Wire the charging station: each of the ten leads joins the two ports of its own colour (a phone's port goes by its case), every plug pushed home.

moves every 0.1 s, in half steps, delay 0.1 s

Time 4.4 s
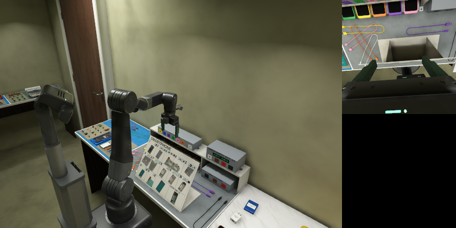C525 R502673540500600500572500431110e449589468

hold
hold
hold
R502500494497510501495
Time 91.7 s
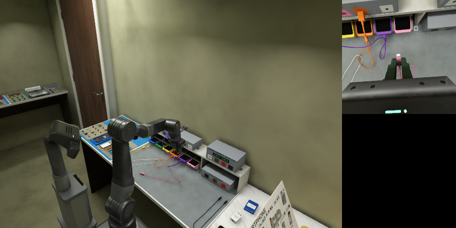C525 R520711538520596521572500431011e447622461

R539614510
R530608511
R525596513
R525574519
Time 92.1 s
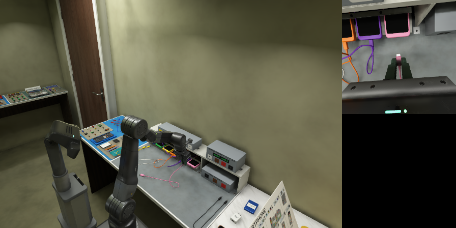C525 R529738541520596521572500431011e461627478

R528550527
R524530525
R516516518
R508506508
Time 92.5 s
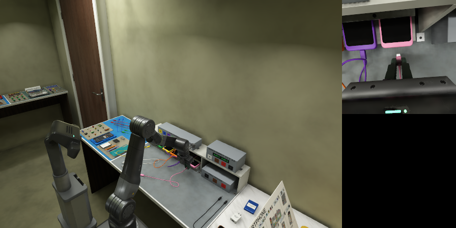C525 R534746545520596521572500431011e467631485

hold
hold
hold
R500498500
R503498503
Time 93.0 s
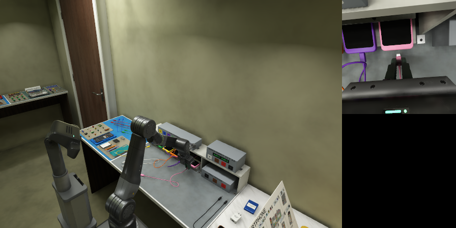C525 R534746546520596521572500431011e468632487

R504498506
R506498507
R506496507
R507498505
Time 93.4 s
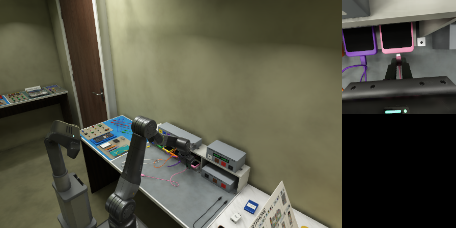C525 R536746548520596521572500431011e469633488

R507498505
R508498508
R511498511
R512498512
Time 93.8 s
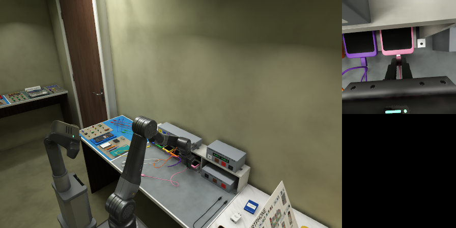C525 R536746548519596520572500431011e470633489

R512498512
R514498513
R517500516
R502500501500500500500
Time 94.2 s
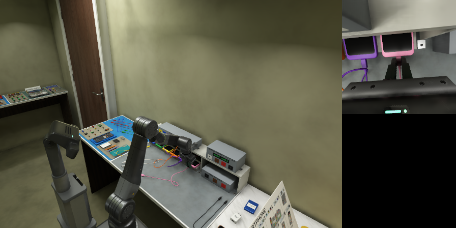C525 R537746549518597519572500430011e471634490

hold
hold
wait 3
R500502500
R499502497
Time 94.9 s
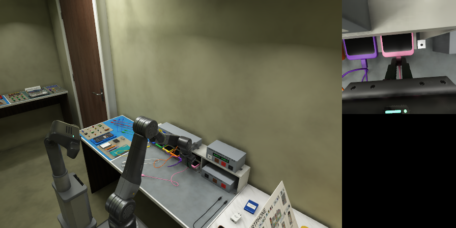C525 R537746549518597519572500430011e470634489

hold
hold
R499500497500500500513
hold
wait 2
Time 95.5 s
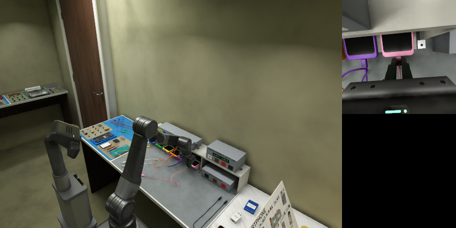C525 R537746549518596520572501430011e470634489

hold
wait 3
R491484490
R485470479
R496464457
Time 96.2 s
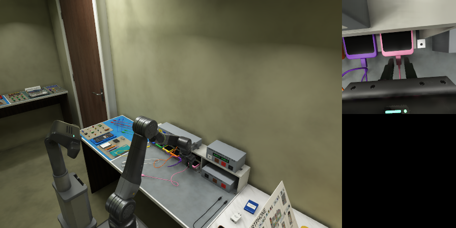C525 R536745548518596519572500430024e469633488

R518468438
R542478422
R559488412
R569490408
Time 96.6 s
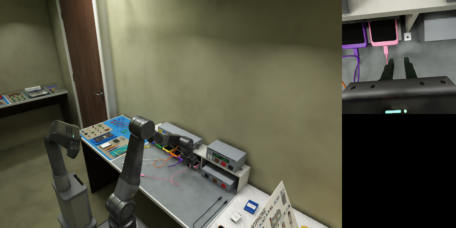C525 R540739535518596520572501430024e468629479

R569492408498502499500
R568494407
R568494407
R567500409
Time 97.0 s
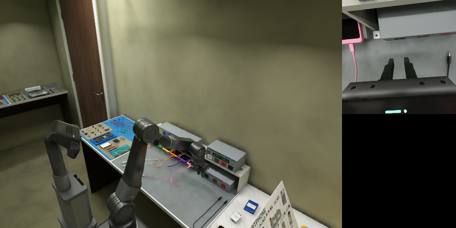C525 R555737515518597519571500430024e474629473

R563508412
R559516421
R551520430
R539522443
